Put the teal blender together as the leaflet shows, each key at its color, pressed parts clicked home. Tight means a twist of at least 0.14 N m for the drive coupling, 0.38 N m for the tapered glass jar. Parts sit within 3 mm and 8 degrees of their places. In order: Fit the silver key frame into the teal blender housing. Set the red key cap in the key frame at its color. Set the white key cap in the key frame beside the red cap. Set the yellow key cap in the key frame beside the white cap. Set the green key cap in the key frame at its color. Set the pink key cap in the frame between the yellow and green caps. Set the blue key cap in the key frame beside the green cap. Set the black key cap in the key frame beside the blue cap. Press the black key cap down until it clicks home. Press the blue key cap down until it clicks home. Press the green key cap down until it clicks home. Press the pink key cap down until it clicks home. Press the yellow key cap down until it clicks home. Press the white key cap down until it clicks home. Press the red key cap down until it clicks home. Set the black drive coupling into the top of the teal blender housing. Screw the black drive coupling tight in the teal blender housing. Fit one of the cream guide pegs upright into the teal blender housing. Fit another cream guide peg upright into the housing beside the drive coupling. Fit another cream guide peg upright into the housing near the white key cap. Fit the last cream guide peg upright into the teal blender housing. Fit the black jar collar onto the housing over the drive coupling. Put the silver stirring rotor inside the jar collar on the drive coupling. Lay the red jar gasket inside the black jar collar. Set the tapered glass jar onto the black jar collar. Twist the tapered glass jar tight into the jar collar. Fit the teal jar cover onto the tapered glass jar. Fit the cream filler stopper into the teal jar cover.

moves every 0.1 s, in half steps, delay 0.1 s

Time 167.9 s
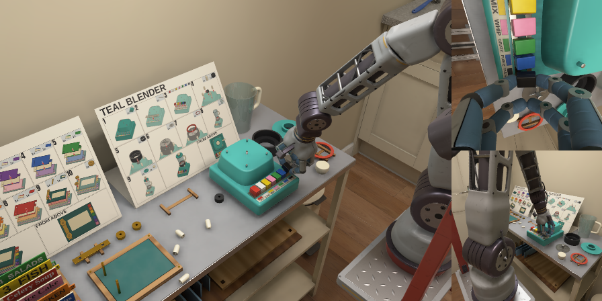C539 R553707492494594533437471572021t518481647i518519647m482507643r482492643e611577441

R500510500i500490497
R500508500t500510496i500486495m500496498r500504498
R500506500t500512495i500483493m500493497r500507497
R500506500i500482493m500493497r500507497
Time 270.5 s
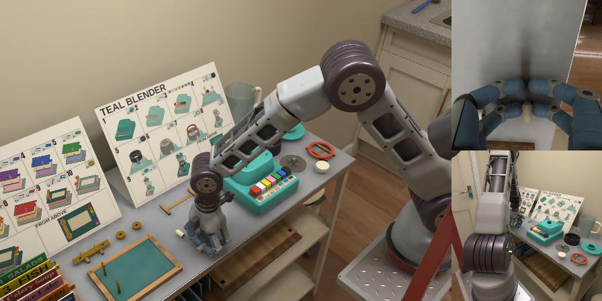C539 R492728435500600500574500432004t519490630i518510631m482513632r482487632e560601432

R526440545533490484500m500496498
R533438558547488480500r500504498
R535442561556486476500m500495497r500505497
R534446564562484469500
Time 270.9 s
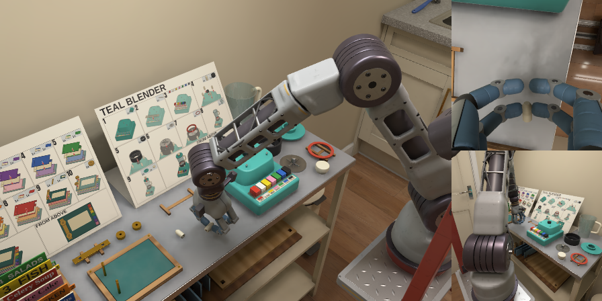C539 R498716445510596526578509439005t519489630i518511631m482513632r482487632e565597430

R534448564565484464500r500505497
R534450564567486463500m500495497
R534454564569488462500m500494497r500506497
R537456567566488459500
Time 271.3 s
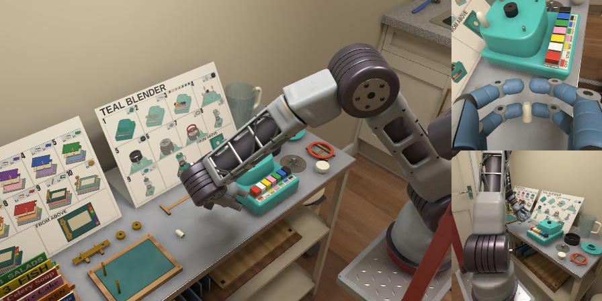C539 R506704460526569567587513453005t519489630i518511631m482513632r482487632e563599425

R538458569564490458500m500494497r500506496
R539458570559494462500m500493497r500507496
R538464569554496465500m500493496
R534476564543496470500
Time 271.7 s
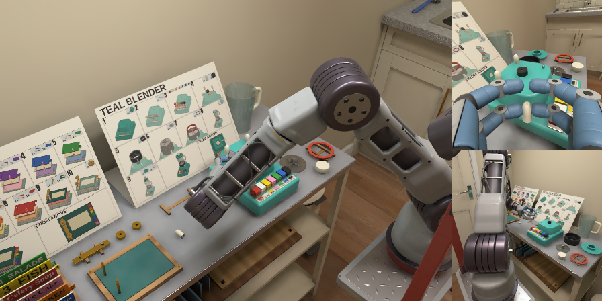C539 R514693475535525590593506463005t519489630i518511631m482513631r482488631e556606423

R529488553531498478500r500507496
R521498537520500486500m500492496
R513508522511500492500r500508496
hold
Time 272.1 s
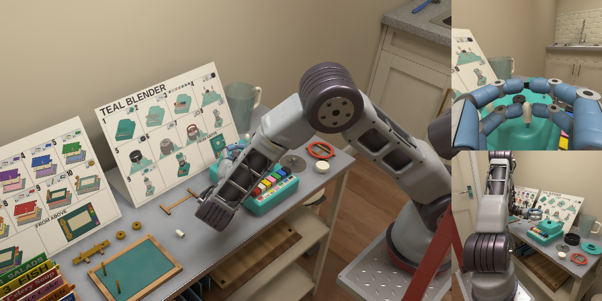C539 R520691486535501593593500465005t519489630i518511631m482512631r482488631e550612428

R502502503
Rm500491495
hold
Rr500509496
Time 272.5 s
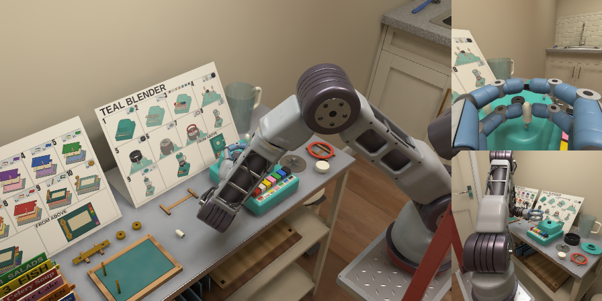C539 R520691486535501593593500465005t519489630i518511631m482512631r482488631e550612428

R497504499502500499500
R494508499m500491495r500509495
R497508499m500490495
R500506500r500510495
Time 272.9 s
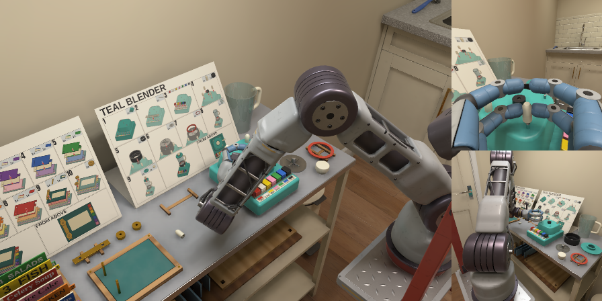C539 R519692486536500593593500464005t519489630i518511631m482512631r482488631e549613428

R500506500
R500508500
R500506500m500489495
R500506500
